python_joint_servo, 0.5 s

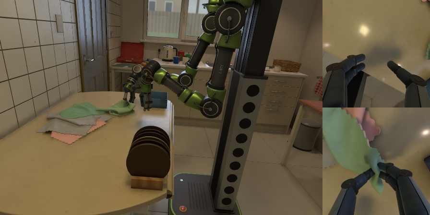R joints 6 12 88 39 -79 116, 587 -194 843, 4 6 -100, -53 -85 -7, 1, tips 0 -8 146, 12 10 147, -12 9 147. L joints -16 -3 123 27 -88 142, 438 69 933, 0 0 -100, 50 -87 0, 50, tips 0 34 145, 12 -33 147, -12 -33 147. Torso joints 656. Base. Camera 305 1119 1342, 3 -93 -36, -100 -6 6
right.servo_j([0.100, 0.214, 1.530, 0.686, -1.386, 2.024])
right.gripper.move(0.001)
right.move_thumb(0.000, -0.008, 0.146)
right.move_index(0.012, 0.010, 0.147)
right.move_middle(-0.012, 0.009, 0.147)
left.servo_j([-0.272, -0.059, 2.143, 0.470, -1.542, 2.482])
left.gripper.move(0.050)
left.move_thumb(0.000, 0.034, 0.145)
left.move_index(0.012, -0.033, 0.147)
left.move_middle(-0.012, -0.033, 0.147)
torso.move(0.656)
base.move(0.000, 0.000, 0.000)

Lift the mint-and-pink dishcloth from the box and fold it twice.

right.servo_j([0.125, 0.232, 1.553, 0.692, -1.440, 2.025])
right.gripper.move(0.000)
right.move_thumb(0.000, 0.018, 0.132)
right.move_index(0.012, -0.008, 0.138)
right.move_middle(-0.012, -0.012, 0.137)
left.move_thumb(0.000, 0.033, 0.145)
left.move_index(0.012, -0.034, 0.147)
